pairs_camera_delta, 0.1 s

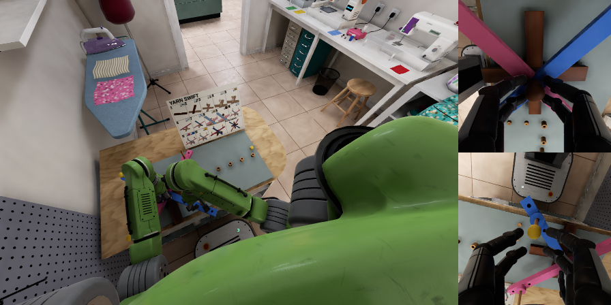R -122 192 632, 0 52 86, -77 54 -33, 35, tips 18 -25 146, 18 26 146, -18 22 146, -18 -22 146. L -302 189 721, 0 51 86, -43 -78 46, 25, tips 19 20 146, 18 -21 147, -18 -21 147, -18 20 147. Base. Camera 821, 0 -51 -86

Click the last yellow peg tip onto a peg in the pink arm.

R: position x=+0 y=-11 z=-15 grip=-4 thumb thumb_x=+0 thumb_y=+1 thumb_z=+0 index index_x=+0 index_y=-3 index_z=+0 middle middle_x=+0 middle_y=+1 middle_z=+0 ring ring_x=+0 ring_y=+0 ring_z=+0 | L: position x=+0 y=+0 z=+0 rotation rx=+0.0 ry=-0.1 rz=+0.0 thumb thumb_x=+0 thumb_y=+0 thumb_z=+0 index index_x=+0 index_y=+0 index_z=-1 middle middle_x=+0 middle_y=+0 middle_z=+0 ring ring_x=+0 ring_y=-1 ring_z=+0 | base forward=+0 left=+0 turn_left=+0.0
